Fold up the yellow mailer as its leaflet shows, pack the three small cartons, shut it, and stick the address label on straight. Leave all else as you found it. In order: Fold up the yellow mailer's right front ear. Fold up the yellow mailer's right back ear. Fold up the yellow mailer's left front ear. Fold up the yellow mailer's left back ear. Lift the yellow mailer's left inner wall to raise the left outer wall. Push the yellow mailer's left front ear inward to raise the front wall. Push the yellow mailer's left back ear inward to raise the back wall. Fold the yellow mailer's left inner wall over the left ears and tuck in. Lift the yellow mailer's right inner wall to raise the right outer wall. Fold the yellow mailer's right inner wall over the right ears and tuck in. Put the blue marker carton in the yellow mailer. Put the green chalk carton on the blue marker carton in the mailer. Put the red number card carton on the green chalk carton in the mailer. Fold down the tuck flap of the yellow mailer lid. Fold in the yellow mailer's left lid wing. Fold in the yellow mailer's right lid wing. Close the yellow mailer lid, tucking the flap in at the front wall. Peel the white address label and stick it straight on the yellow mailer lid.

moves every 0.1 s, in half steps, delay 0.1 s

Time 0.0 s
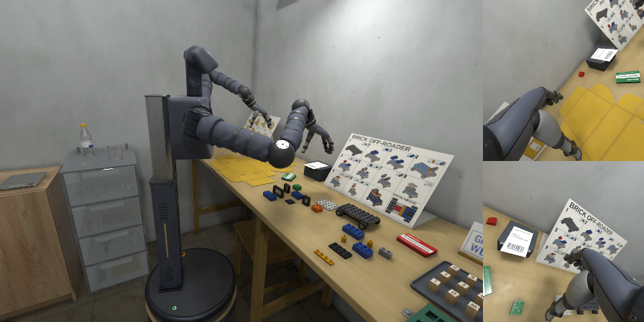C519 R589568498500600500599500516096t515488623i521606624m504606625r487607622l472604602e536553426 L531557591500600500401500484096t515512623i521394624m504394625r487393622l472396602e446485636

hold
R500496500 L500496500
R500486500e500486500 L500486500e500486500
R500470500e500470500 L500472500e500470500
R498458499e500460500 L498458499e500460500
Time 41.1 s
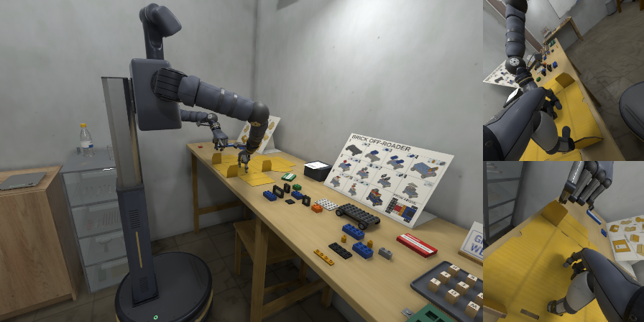C519 R507615560500600501457499590052t516499624i515588625m506544567r490542560l479540554e519526472 L470596576507599490447512584022t516479607i517428607m506457574r490460566l479461560e383546627

hold
Rm500500501 L511504506
L514506509
hold
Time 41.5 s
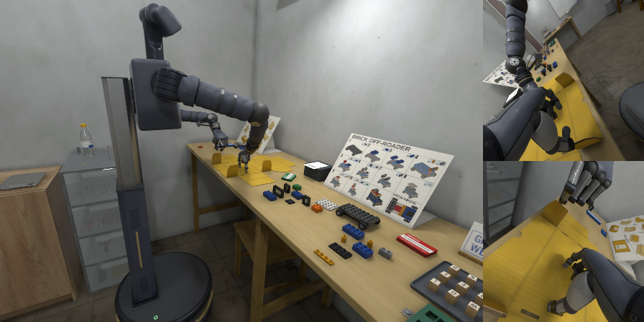C519 R507615560500600501457499590052t516499624i515588625m506544567r490542560l479540554e519526472 L470596576507599490447512584022t516479607i517428607m506457574r490460566l479461560e383546627

Rt499510501i500497501
Rm500500499
Ri500497500
Rt499511501 L508504507
Rm500500499l500500499 L529504533499496502500
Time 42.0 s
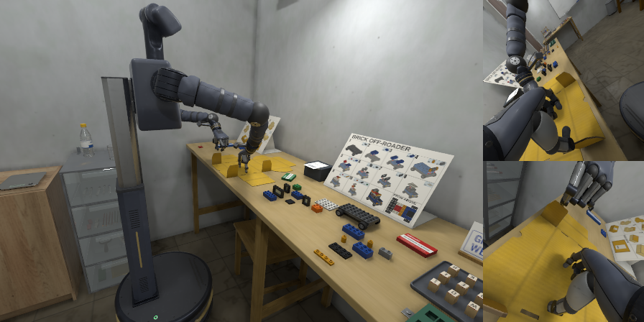C519 R507615560500600502457499590052t516499624i515587626m506544567r490542560l479540554e519526472 L471596576507599490447512584022t516479607i517428607m506457574r490460566l479461560e384547627

L553504567499490502500
Rt499510501 L569504584500488500500
Ri500497501 L570506587500490500500
Rt499509501i500498501m500500501 L569518584500490500500
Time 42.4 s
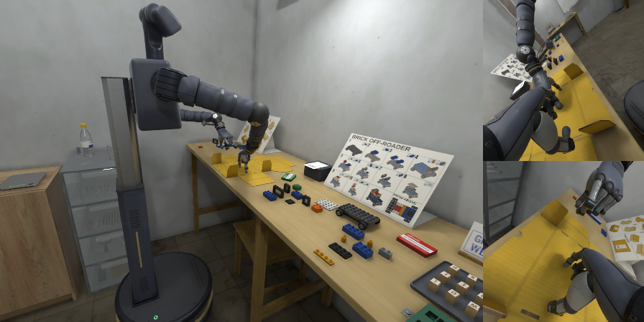C519 R507615560500600501457499590052t516499624i515588625m506544566r490542559l479540553e519526472 L479596587508599490442512581022t516479607i517428607m506457574r490460566l479461560e388547627

Rl500500501 L567530584500488500500
L565540581500488500500
L564544581500490500500
L564546581500490500500
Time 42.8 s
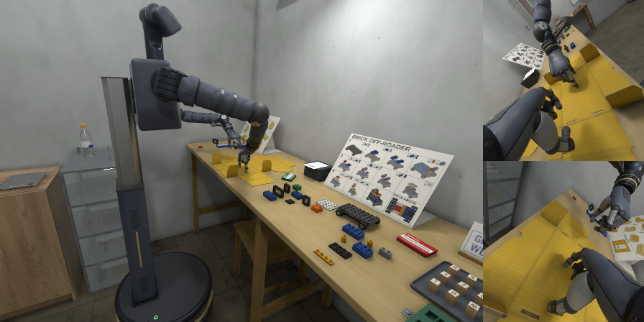C519 R507615560500600501457499590052t516499624i515588625m506544567r490542559l478540554e519526472 L492600604509599491436513576022t516479607i517428607m506457574r490460566l479461560e398549625

L564546579500488500500
L559556564502490501500
L549568544502494501500
L535566522501496503500
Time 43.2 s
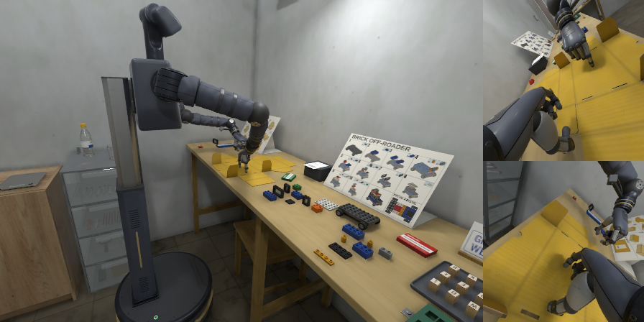C519 R507615560500600501457499590052t516499624i515588625m506544567r490542559l478540554e519526472 L504610619510599491431513571022t516479607i517428607m506457574r490460566l479461560e413551621

L525556508
L518536498502498501500
L516516491
R501548490 L512498489494500494500
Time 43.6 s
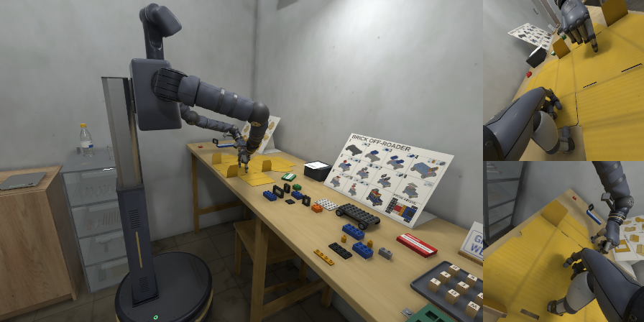C519 R507615560500600501457499590052t516499624i515588625m506544567r490542559l478540554e519526472 L509620621509599491429513570022t516479606i517428607m506457574r490460566l479461560e423552615

L514482490486500487500t501499500
Rt500511501i501497501 L515470488482500483500t502497499
Rt500513501i501496501m500500499l500500499 L516464484480500483500t502496498e479504506
Rm500500498r499500499 L518464479484500486500t502495497
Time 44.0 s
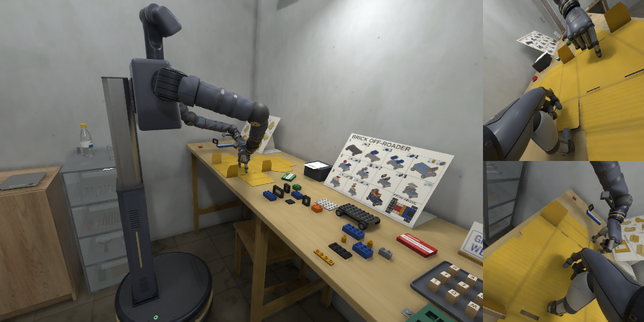C519 R506615560500600502457499590052t516498624i515587625m506544567r490542559l478540554e519526472 L509616620517597485430523568025t516482608i517428607m506457574r490460566l479461560e420553616

R502548488496500501500t499514501i500495500r499501498l500501498 L522468472489500490500t502494497
Rm500500498 L527476463t502493497
Rt500514501r500501498 L530486455499502504500
L536502443505502510500
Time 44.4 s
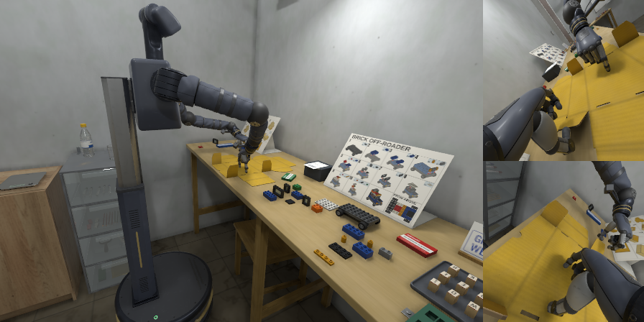C519 R506615560500600501458499591052t515498624i515587625m506544565r490543558l478541552e519526472 L511606617525594478433533566023t517480605i517428607m506457574r490460566l479461560e416553617

L542516432511500512500t502498501
Rt501512501i501496501 L542532426512500515500t501501502
Rt501511501i501496501 L541544429513500517500t499506504
Rt501509501i501497501m500500501r500499501l501500501 L543534441511498512500t499504503
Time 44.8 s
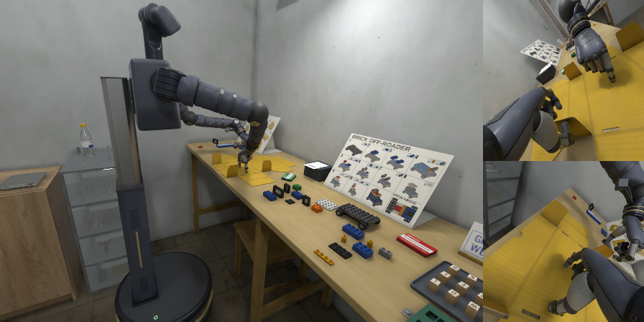C519 R506615559501600501458499591052t515499624i514588625m506544564r490543557l478541552e519526472 L517606603516597485431522569017t519474604i517428607m506457574r490460566l479461560e420553615

R501548490t500508501i500498501m500500502r500499502l501499501 L534542450509498510500t498503502
Rt499507501i500499501m500500503r500499503l501499502 L525552462
Rt499506500m500500503r500499503l500499503 L520552477501500503500t499502501
Rt500507500i500499500m500500503 L507516504e502496501
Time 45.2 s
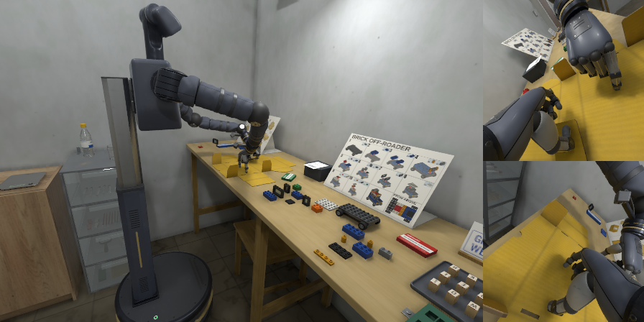C519 R507615559500600501458499591052t516499624i515588625m506544566r490542559l479540553e519526472 L524614592510599492429513569021t517479607i517428607m506457574r490460566l479461560e428555609

Rt500507501 L492464529
Ri500499500r500500501 L483444551
Rt499505501i500500501m500500501r500500501l501500501 L475448561
Rm500499502r500500502 L484442547t500499499
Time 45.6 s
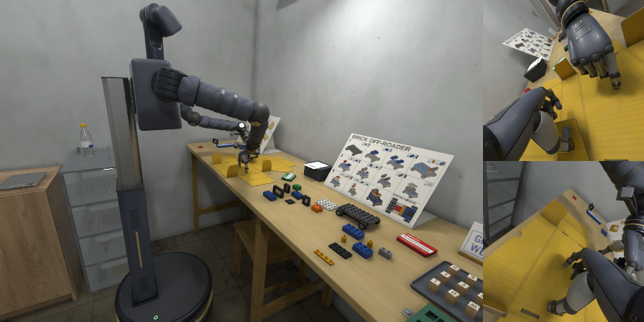C519 R507615560500600501457499590052t516499624i515588625m506544569r490541561l478540556e519526472 L522609596509599492429512569023t516480607i517428607m506457574r490460566l479461560e426552613

Rt499507501l501500501 L497432522
R502548488t499509501i500499500m500500501 L506448508
Ri500498500m500500499r500500499
Rt500509501m500500498r500500498l500500499 L507504504
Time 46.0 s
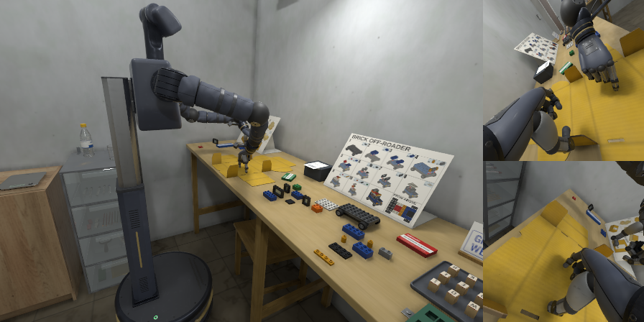C519 R507615560500600502458499591051t516499624i515588626m506543571r490541563l479540557e519526472 L518596601510599492429513569022t516479607i517428607m506457574r490460566l479461560e422548619

Rt500508501i500499501m500500498
Rt500507501
hold
Ri500501500m500500501r500500501
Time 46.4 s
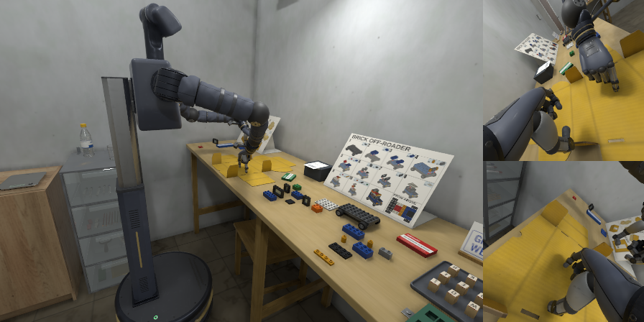C519 R507615560500600501457499590051t516499624i515588625m506543569r490541561l479540556e519526472 L518595601509599492429513569022t516479606i517428607m506457574r490460566l479461560e422548619

Ri500499500l500500501 L489506526500506500500
Rt499508501 L459508560500512500500
Rt499507501 L437512580499516502500
Rt499506501i500500501 L429518579499516502500
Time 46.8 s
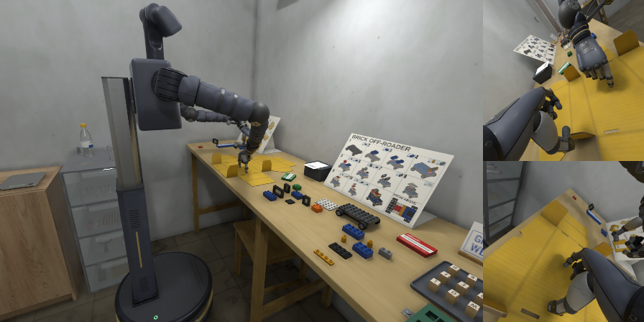C519 R507615559500600501457499591051t516499624i515588625m506543570r490541562l478540556e519526472 L514595607510599492432512572022t516479606i517428607m506457574r490460566l479461560e419547621

L424530567499516502500e448492523
Rt499507501i500500501 L419542553499516502500
Rt499509500i500498500l501500499 L416548543499514502500
Rt500510500i500496500m500500499r500500498l501500498 L414552541499514502500
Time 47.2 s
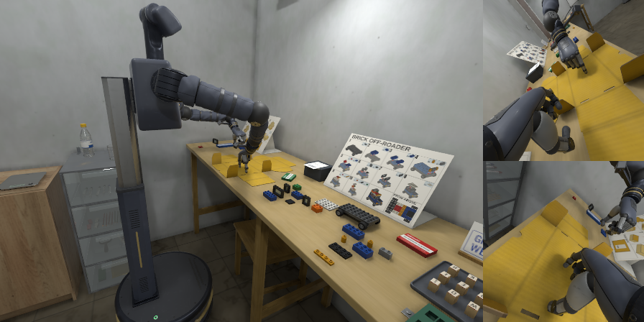C519 R507615560500600501458499591051t516499624i515588626m506543570r490541562l478540557e519526472 L496600620508599491441512580022t516479606i517428607m506457574r490460566l479461560e407546626

Rm500500498 L424558531499510502500
Rt500509501i500497501l500501498 L437568517
Rt499507501i500498501 L461570508
Rt500506501i500499501m500500501r500500501l500500501 L489564502
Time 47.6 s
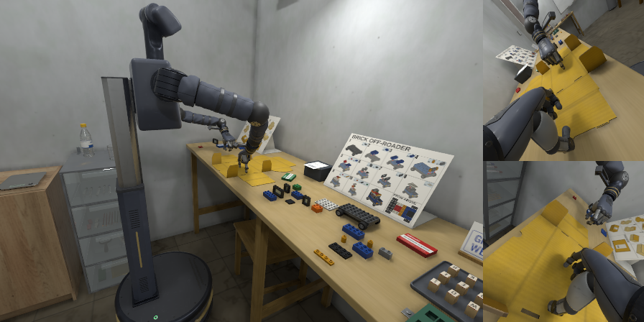C519 R507615559500600501458499591051t516500624i515589625m506544568r490541560l479540555e519526472 L478612626507599490447512584022t516479606i517428607m506457574r490460566l479461560e396548626

Rm500500502 L508546496
Rt500506501i500501500r500500502l501499502 L515522492
Rm500500502r500500502l501499502 L513498492492500497500
Rt499505501m500500502 L513480492482502490500
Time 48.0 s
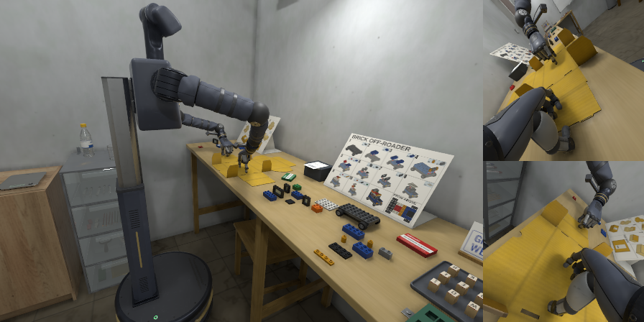C519 R507615559500600501457499591051t515499624i515588625m506543569r490541562l479540556e519526472 L476620626507599491447512584022t517479606i517428607m506457574r490460566l479461560e396551624

Rr500500502 L514466490477502486500
Rm500500502l500500501 L516458484479500489500e492496504
Rt499508501i500501501m500500501 L519460475482500492500t500496498e492496504
Rt499510501i500499501m500500499r500500499l500501499 L523464470485502493500
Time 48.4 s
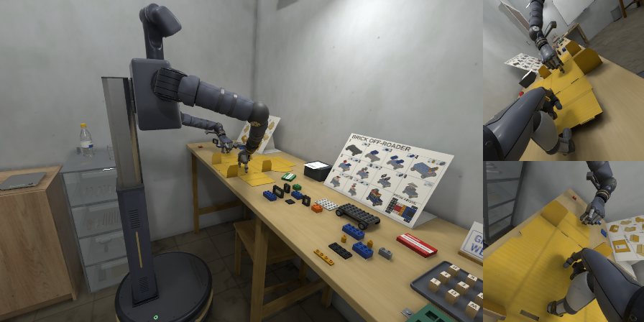C519 R506615560500600501457499590052t515498624i515587625m506543572r490541564l479539557e519526472 L477613624515596478448527581025t516482608i517428607m506457574r490460566l479461560e394551624

Rt500511501m500500497r500500497l500501498 L522474474t501495498
Ri501498501m500500497 L518488485499500502500t501494498
Rt500511501m500500497r500500497l500500498 L506516506506500506500t501495499
Rm500500497r500501498l500500498 L495546528509500510500
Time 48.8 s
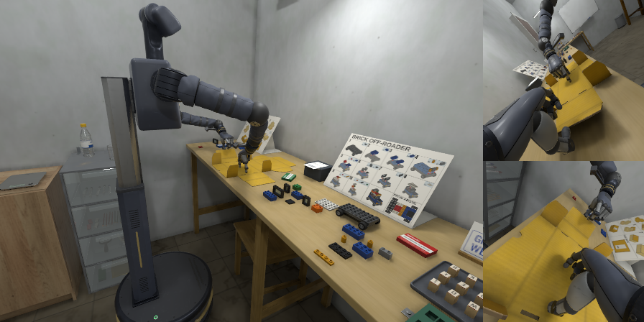C519 R506615560500600502458499591052t515499624i515587625m506543570r490541562l479540556e519526472 L479606621518595474449532580023t516480606i517428607m506457574r490460566l479461560e393550625

Rt500509501i500498500 L494564530511500510500
Rt500508501i500499500m500501500 L499568521510500508500
Rt500507501m500500502r500500501l501500501 L509548499501500503500t501497500
Rt500506501i500500501r500499502l501500502 L522520474493500496500t501498501
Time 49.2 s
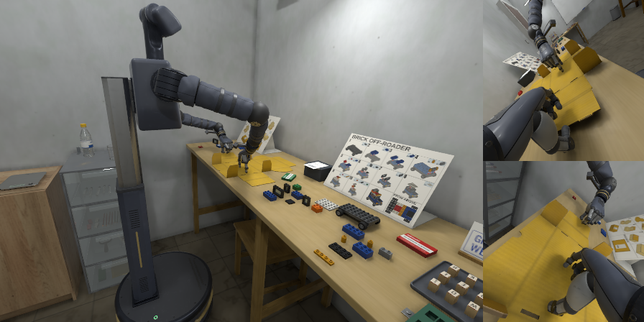C519 R507615560500600501458499591052t516499624i515588625m506544567r490542560l478540554e519526472 L476616626513597481448522582021t517478605i517428607m506457574r490460566l479461560e396551624

Rm500500503 L531490458488500492500
Rr500499502l500500502 L536472443484502492500t500494499
Rt499510501i500501501 L540456438t501491496e496500501
Rt500516501i500502501m500500498r499500499l500500499 L541444436t501487494e491490508
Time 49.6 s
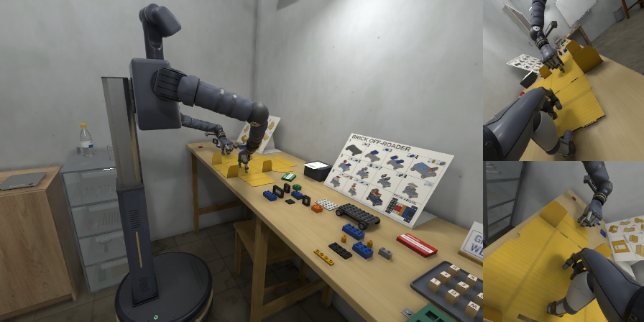C519 R507615560500600502457498590051t515496624i515580625m506544570r490541562l479540556e519527471 L478615622517596476448529580029t516486610i517428607m506457574r490460566l479461560e395553623

Rt500520501i500504501m500500497r500500497l500500498 L538442437497502501500t502485493
R497548490t500520501i500506501m500500497 L535450440499502502500t502486495
Rt501517501m500500497r500501497l501501498 L532456448501502504500t503491497
Rt501512501i500509501m500500497r500501497l501501498 L530446462501500503500t501500501
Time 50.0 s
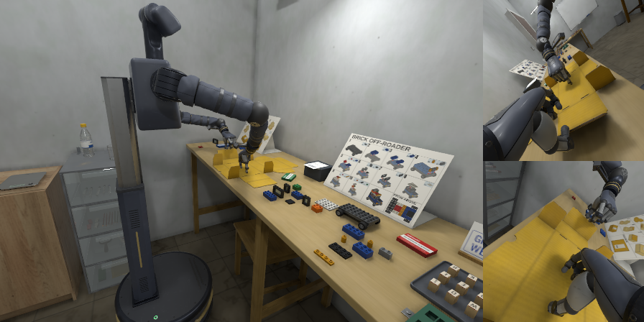C519 R507615559500600502458498591044t515500624i515574625m506544568r490540560l478540555e519526471 L484602611516596476449529581018t517475604i517428607m506457574r490460566l479461560e394550625

R496548492t500508501i500509501l500501498 L527450458t499505503
R496548494t500505500i500511501r500501500 L524462449t499506503
Rt500504500i500512501m500500502r499500501l500499501 L527476438
Rt499504500i499514501m500500503r500500503l500499502 L532488431499500502500
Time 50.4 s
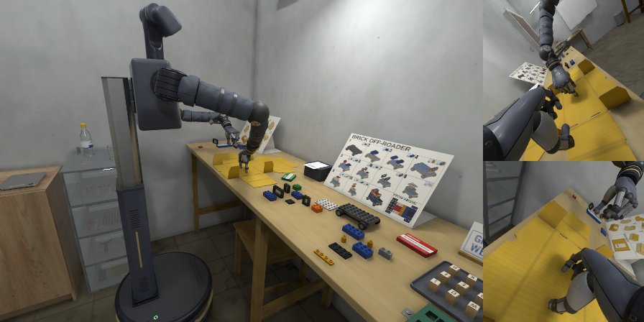C519 R507615559501600501458500591042t516502624i516574624m506544565r490542558l478541553e519526472 L488591600515596477449527582020t517477606i517428607m506457574r490460566l479461560e395548626

Rt499504501m500500504r500499503l501499503 L534504431505500504500e530508493
Rt499503501i499515502m500500503r500499503 L538520437510500508500e541508491
R497548490m500500503r500500503l501499502 L538536445512500508500e546512484
Rr500500502l500500502 L533546458514500509500
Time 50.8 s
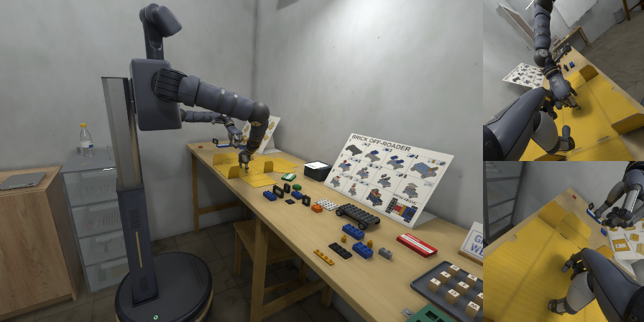C519 R507615559501600501458500591042t516502624i516574624m506544569r490541561l479540555e519526472 L494591585513597481448523582021t517478606i517428607m506457574r490460566l479461560e401550624

R497548490t499503500m500500502r500500502l500500502 L517522487
L498476518498500499500
Ri499516501 L485450550492500497500
Rm500500501r500500501 L478452566492500497500
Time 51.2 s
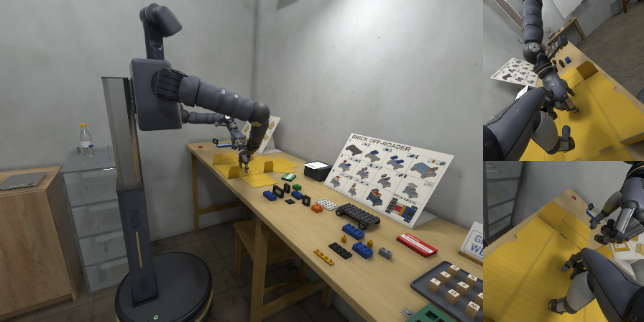C519 R507615559500600501458499591042t516502624i516574625m506544571r490541564l479540558e519526472 L497593580510599487447516584021t517478606i517428607m506457574r490460566l479461560e405551623

L466466552494500498500
L447484520
Rm500500501 L432496496501500503500
Rl500500501 L425502485503500503500
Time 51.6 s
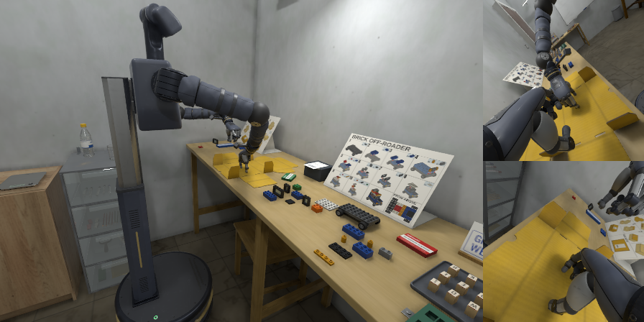C519 R507615559500600501458499591042t515502624i516574625m506544572r490541565l479540558e519526471 L488585589512598483448520583021t517478606i517428607m506457574r490460566l479461560e395546628

L447502488503500503500
L480504497
Rt500502501
hold
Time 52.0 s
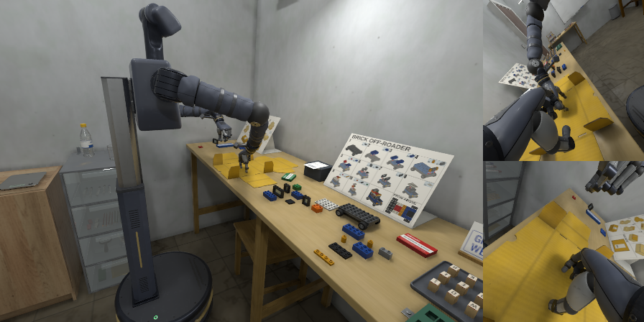C519 R507615559500600502458499591042t515502624i515574625m506544573r490541565l479540559e519526472 L475584586511598486447517583021t517478606i517428607m506457574r490460566l479461560e384542630

hold
hold
L506504506
L506504508
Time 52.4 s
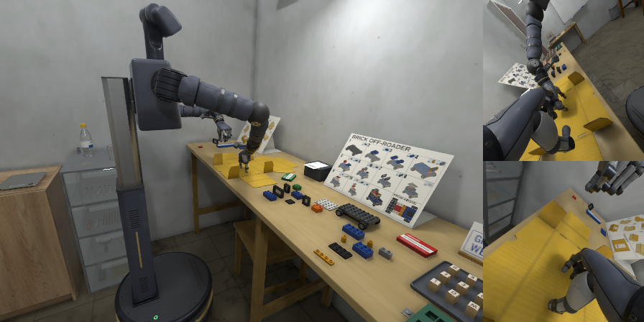C519 R507615559501600501458499591042t516502624i516574625m506544573r490541565l479540559e519526472 L475584586510598486447517583021t517478606i517428607m506457574r490460566l479461560e384542630

hold
hold
L506508513
L511526548498500499500
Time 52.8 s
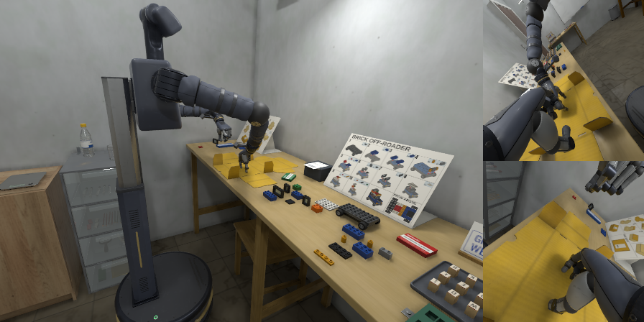C519 R507615559501600501458499591042t516502624i516574625m506544573r490541565l479540559e519526472 L475584586510598486448517583021t517478606i517428607m506457574r490460566l479461560e384542630

L515546585494500498500
L518558603
L515562604496500499500
L513566599
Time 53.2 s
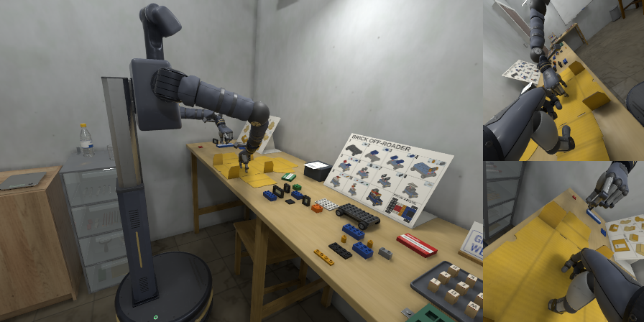C519 R507615559501600501458499591042t516502624i516573625m506544573r490541565l479540559e519526472 L477593603512598483448520583021t517478606i517428607m506457574r490460566l479461560e385543629

L509572592
L509578575500500500500
L509582554e539520486
L511580531e537520485
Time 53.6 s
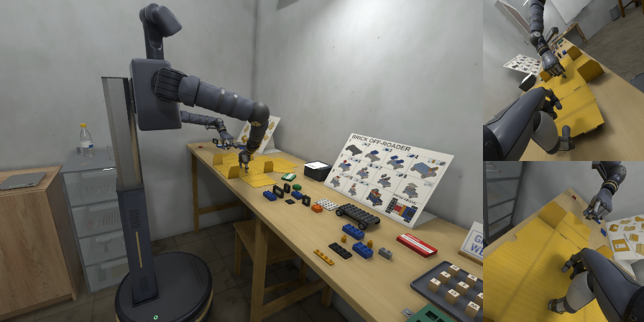C519 R507615559501600501458499591042t516502624i516573625m506544573r490541565l479540559e519526472 L478608620512598482448522583021t517478606i517428607m506457574r490460566l479461560e391548627

L511570512
L517542487494500498500
L525508468489500494500
L528482461487500494500
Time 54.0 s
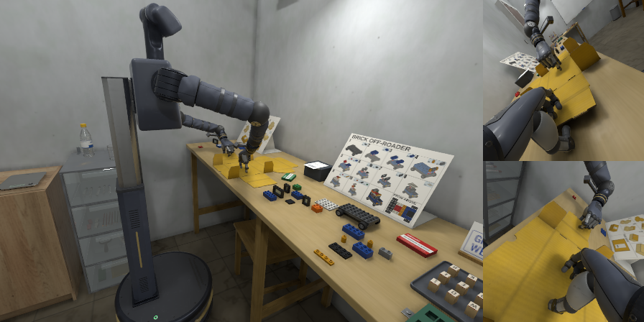C519 R507615559500600501458499591042t516502624i516573625m506544573r490541565l479540559e519526472 L480618619514597479449525582021t517478606i517428607m506457574r490460566l479461560e397553623

L527466463487500494500
L525452468
L523446470500500500500
L523444470503500503500t499500500
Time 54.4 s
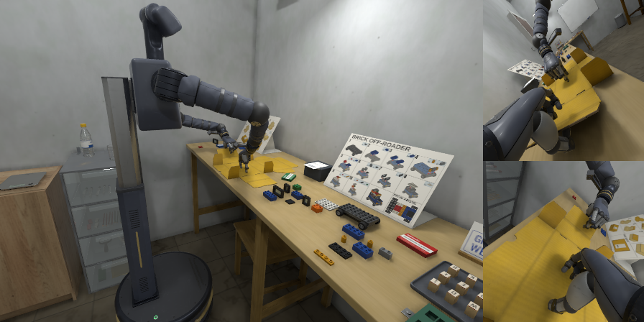C519 R507615559500600501458499591042t516502624i516573625m506544573r490541565l479540559e519526472 L484609610518595474450532580022t517479607i517428607m506457574r490460566l479461560e396553622

L524444468505500504500
L527444465503500503500e503478516
L528446461501500503500
L529456453t500500499
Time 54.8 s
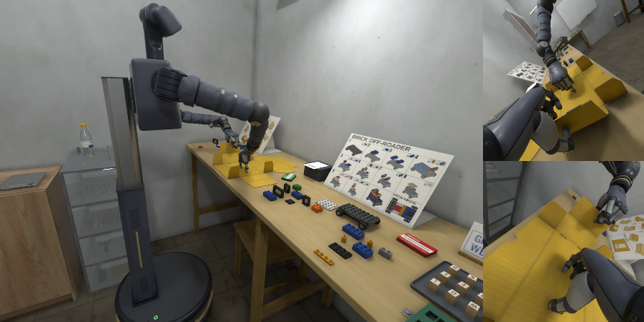C519 R507615559500600501458499591042t516502624i516573625m506544573r490541565l479540559e519526472 L488596602516596477449528581022t516479607i517428607m506457574r490460566l479461560e395550625

L528468442499500502500
L529482434t501499499
L530494430501500503500
L536512432507500504500t502498499r500501500
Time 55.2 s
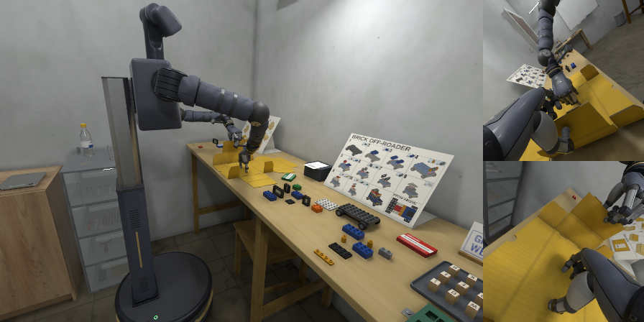C519 R507615559500600501458499591042t516502624i516573625m506544573r490541565l479540559e519526472 L493590589515596478449527582023t516480607i517428607m506456574r490459566l479461560e398549626

L538528439510500508500
L536542451511498510500
L528544467512498508500
L508506501505500504500
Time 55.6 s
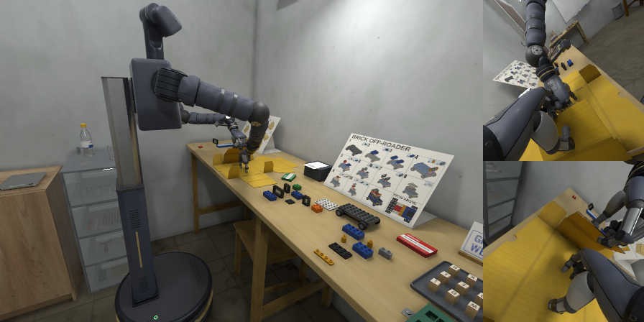C519 R507615559500600501458499591042t516502624i516574625m506544573r490541565l479540559e519526472 L499595576510598486447517583021t517478606i517428607m506456574r490460566l479461560e407552622

L493462533496500499500
L482448559493500496500
L474458563493500496500e458470530
L457474538
